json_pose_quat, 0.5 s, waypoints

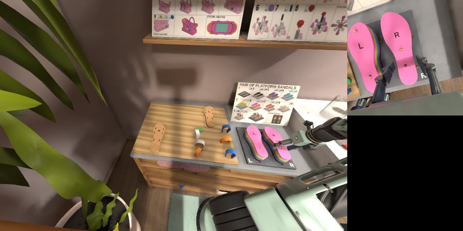R 428 -457 82, 26 -1 -97, -1 -100 0, 73. Base. Camera 0 144 714, 69 8 -72, 12 -99 0
{"arm": {"position": [0.428, -0.457, 0.082], "rotation": [0.003, 0.992, -0.006, 0.130], "gripper": 0.073}, "base": [0.000, 0.000, 0.000]}

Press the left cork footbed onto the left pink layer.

{"arm": {"position": [0.447, -0.426, 0.112], "rotation": [0.000, 0.993, -0.006, 0.121]}}
